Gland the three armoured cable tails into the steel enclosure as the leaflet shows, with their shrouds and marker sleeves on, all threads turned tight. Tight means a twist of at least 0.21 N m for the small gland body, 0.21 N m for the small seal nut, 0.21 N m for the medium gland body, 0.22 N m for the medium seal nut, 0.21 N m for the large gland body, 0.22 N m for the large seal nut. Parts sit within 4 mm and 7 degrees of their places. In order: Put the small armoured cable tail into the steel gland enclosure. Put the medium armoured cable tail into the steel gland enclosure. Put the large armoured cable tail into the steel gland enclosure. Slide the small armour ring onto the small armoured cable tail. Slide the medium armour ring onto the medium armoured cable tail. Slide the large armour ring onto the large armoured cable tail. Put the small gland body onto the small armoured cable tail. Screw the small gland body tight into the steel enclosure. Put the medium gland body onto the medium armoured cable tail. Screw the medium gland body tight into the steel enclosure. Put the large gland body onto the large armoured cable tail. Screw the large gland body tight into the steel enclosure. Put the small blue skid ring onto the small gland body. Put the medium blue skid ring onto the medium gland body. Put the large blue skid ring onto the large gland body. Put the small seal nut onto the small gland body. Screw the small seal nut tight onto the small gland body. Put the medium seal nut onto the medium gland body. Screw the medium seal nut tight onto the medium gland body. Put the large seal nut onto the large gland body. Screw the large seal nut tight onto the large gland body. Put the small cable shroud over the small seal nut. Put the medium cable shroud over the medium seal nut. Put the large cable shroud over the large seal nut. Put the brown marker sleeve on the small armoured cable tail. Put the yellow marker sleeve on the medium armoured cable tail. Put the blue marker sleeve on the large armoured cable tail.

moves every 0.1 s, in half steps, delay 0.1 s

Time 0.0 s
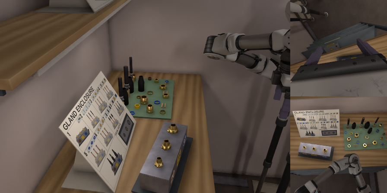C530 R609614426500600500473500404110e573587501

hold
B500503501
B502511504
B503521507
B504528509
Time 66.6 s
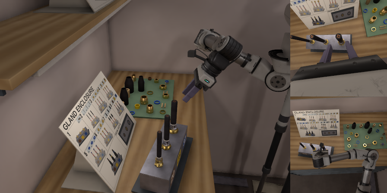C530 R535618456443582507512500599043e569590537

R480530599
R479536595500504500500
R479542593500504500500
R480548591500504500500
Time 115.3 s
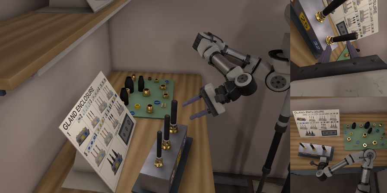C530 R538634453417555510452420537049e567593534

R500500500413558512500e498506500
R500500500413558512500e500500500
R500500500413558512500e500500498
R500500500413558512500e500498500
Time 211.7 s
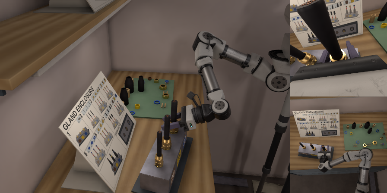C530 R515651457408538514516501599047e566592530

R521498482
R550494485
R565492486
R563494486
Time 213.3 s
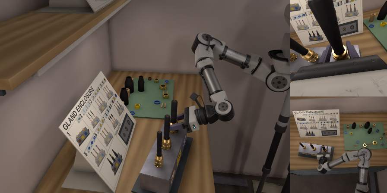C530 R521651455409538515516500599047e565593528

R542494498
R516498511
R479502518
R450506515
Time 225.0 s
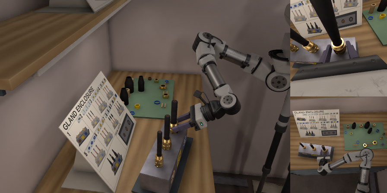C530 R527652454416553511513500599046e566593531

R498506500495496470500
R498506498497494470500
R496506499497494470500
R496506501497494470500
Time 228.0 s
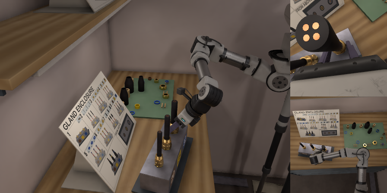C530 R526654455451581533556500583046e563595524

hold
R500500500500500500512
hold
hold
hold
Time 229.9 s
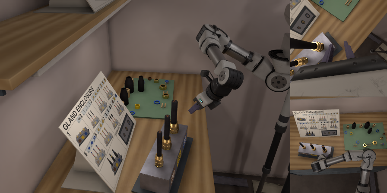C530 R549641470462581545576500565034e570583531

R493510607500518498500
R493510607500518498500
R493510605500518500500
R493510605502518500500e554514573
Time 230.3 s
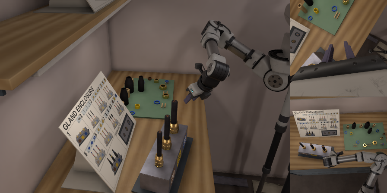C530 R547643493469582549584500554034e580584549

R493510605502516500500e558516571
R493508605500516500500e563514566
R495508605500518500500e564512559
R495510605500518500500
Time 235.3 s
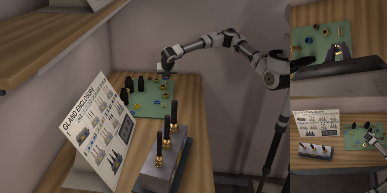C530 R528659581499582557600501502021e611600582

R485472397500478500500
R487472397498478498500
R487472397498478498500
R485470397500478500500
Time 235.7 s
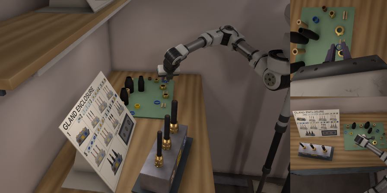C530 R526653559489582556598500519021e605596578

R485470395500478500500
R487472395500478500500
R487472395500478500500
R487472397500478500500
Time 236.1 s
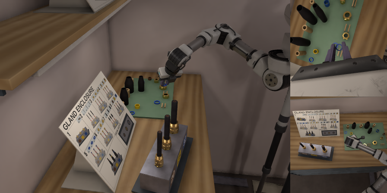C530 R523647536480582554594500535021e596592570

R485472397500478500500
R485470395500478500500
R487470395498478500500
R487472395498476500500
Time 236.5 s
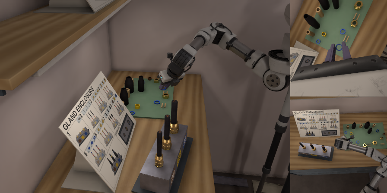C530 R520640514471582550586500550021e586588560

R485472395500476500500
R487470395500478500500
R487472395500478500500
R487472395500476500500
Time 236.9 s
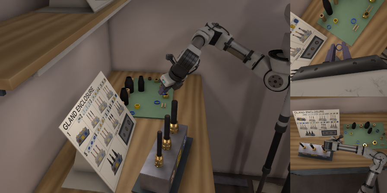C530 R518634491463582544577500564021e577585547

R487470395500476500500
R487470395498478500500e471496428
R487472395498478502500e472500428
R485472395500478502500
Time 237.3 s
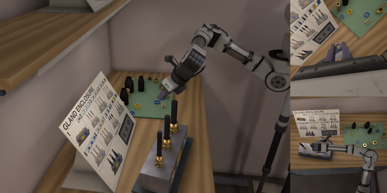C530 R515628468457582537565500576021e570583531

R487470395500476500500
R487470395500476500500
R487470395498476502500
R486472393498476502500
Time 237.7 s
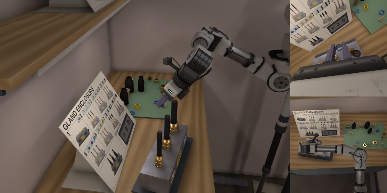C530 R512621446451582529551499586021e566582514

R486476393500474500500
R489484394500472500500
R490496404498468502500
R491508418498464502500
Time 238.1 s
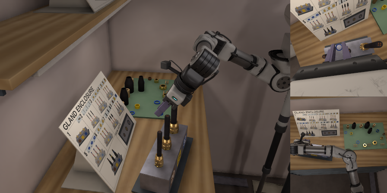C530 R510617423447582520534499594021e566582496

R492518436500464500500
R495522452500470500500
R499516474498482500500
hold
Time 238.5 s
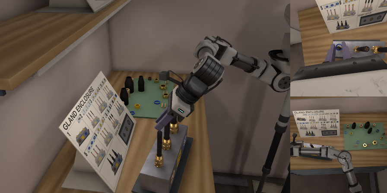C530 R508619408443582506510500600021e565586490

hold
hold
hold
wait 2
R500504502
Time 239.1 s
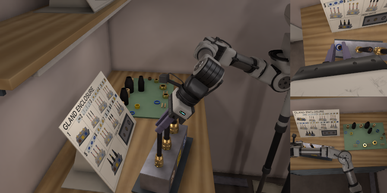C530 R508620407443582503507501600021e565586491

R500510502
R500518502
R500524502
R500538502
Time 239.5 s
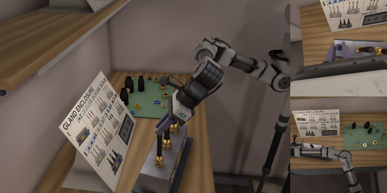C530 R509623407443582503507501600021e564587491

R500552500
R500564500
R498570500
R500566500
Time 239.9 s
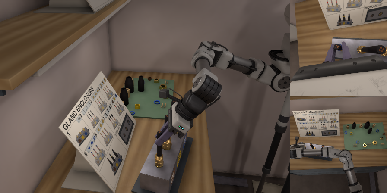C530 R509635407443582504507500600021e562591492

R500556500
R500540500
R500524500
R500510500
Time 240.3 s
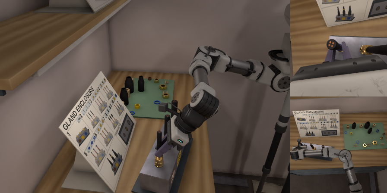C530 R508645407443582503507501600021e560596493

hold
R500502500
hold
R500502500502500500513
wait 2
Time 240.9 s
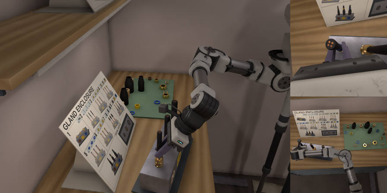C530 R509646407443582504507500600021e560597493

hold
hold
hold
hold
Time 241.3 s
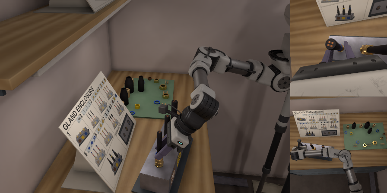C530 R509646407443582504507500600034e560597493

hold
R522488500
R545472504
R558448516
R559432532500502500506
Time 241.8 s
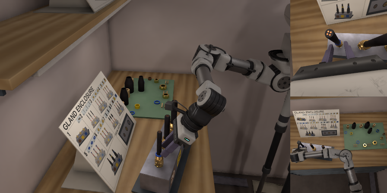C530 R515642408443582504507500600034e561595494

R555428547
R549430558
R539434568e510484565
R529440578500502498500e503506571
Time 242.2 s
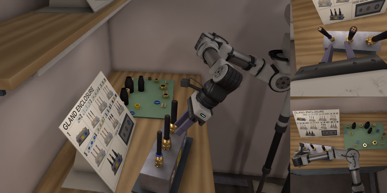C530 R526627419442582504507500600040e564585504

R510454590e509506580
R496468598502504500500e518500586
R480482601502504500500
R467492600
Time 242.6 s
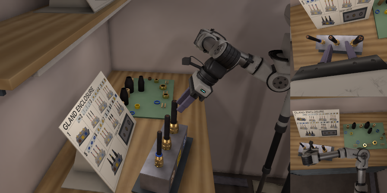C530 R528617438442582505509500600040e566586521

R459504595500504500500
R454512594500504500500
R450516591
R447518589500502500500
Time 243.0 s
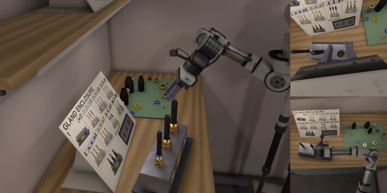C530 R518619459443582506511500599040e571589538

R447518589500504500500
R447518589500504500500
R447518589500504500500
R447520589
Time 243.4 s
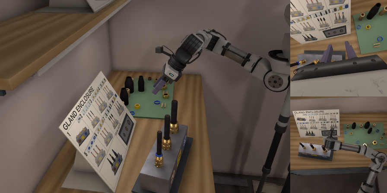C530 R507622477443582507513500599040e576594551

R447526587500502500500e519534539
R448532585500502500500e516534534
R452544580500504500500e513534528
R453552574e513538526
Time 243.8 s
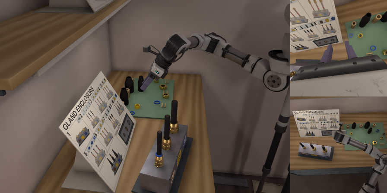C530 R495628496444582508515501599040e580601560

R455564565500502502500
R460574558
R464584547500502502500
R468590536
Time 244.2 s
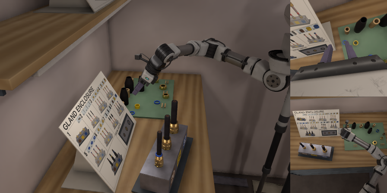C530 R486643509443582509517501599040e583610565

R474596525500502500500
R481596518
R485582509
R491562504
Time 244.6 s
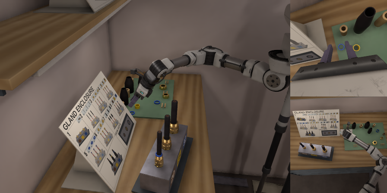C530 R480663514444582510518501598040e583620566

R496534501
hold
R502500500
hold
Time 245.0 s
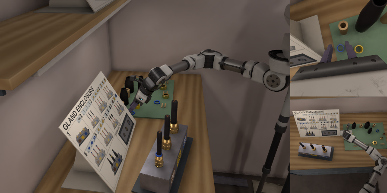C530 R479669515443582509518501598040e582625565

R500500500
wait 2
R500514500
R500528500
R500528500
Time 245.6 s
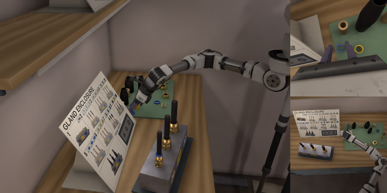C530 R480670515443582509518501598040e582625565

R500516500
hold
hold
R500500500
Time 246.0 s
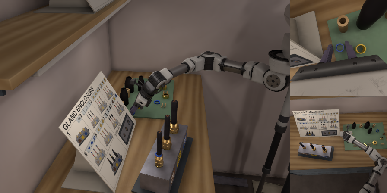C530 R480674515443582509518501598040e582627565

R500500500500500500460
hold
hold
hold
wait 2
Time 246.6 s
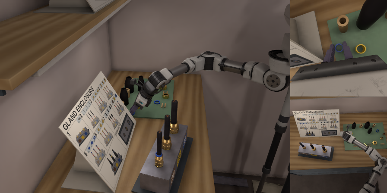C530 R480674515443582509518501598026e582627565

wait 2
R508478488
R515454473
R525432459
R529424450
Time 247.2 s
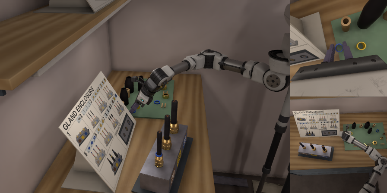C530 R482668511443582509518501598026e582625565

R530420442500498500500
R531422437
R533424435500498500500
R532426433
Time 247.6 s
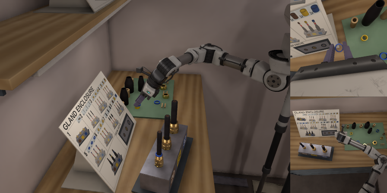C530 R489651498443582509517501599026e579616562

R531430427500498500500
R531436423500496498500
R532440421500496498500
R532440419500496500500
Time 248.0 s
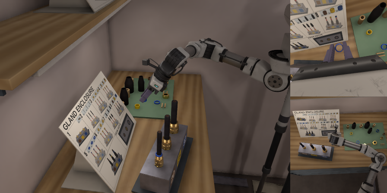C530 R496636483443582508514501599026e575607555

R531444417
R531450415500496500500
R531454413500494500500
R532454411
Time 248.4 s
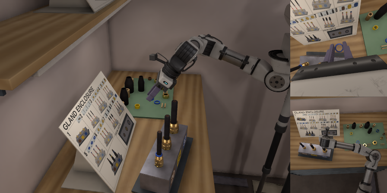C530 R503625465443582506512500599026e570598544

R532460409500496500500
R534468406500496500500
R533486404500496500500
R534502406
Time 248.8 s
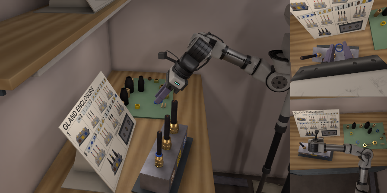C530 R511617445443582505509500600026e566592529

R528514420500498500500
R522516441
R511512470
hold
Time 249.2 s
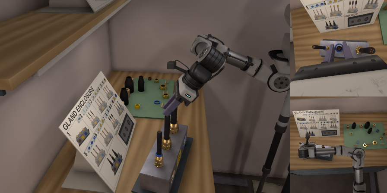C530 R516620430443582504508500600026e563590515

hold
hold
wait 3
R500506502
R500512502
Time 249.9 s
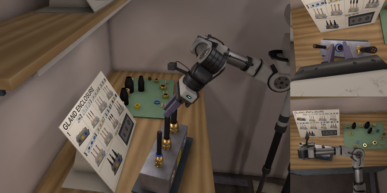C530 R516620430443582504508500600026e563590514

R498516502
R500522502
R500538500
R500554500e489534506
